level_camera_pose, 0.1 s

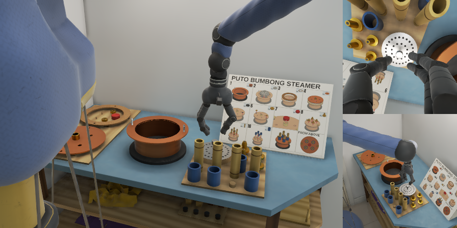R 170 570 1155, 0 100 -1, -100 0 9, 39, tips 0 -32 177, 15 30 178, -15 30 178. Base. Camera 696, 0 40 92, 100 0 0
R542642539500600499400500509039t500500500i500500500m500500500 B500500500

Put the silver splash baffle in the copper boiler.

R543645538500600499400500509039
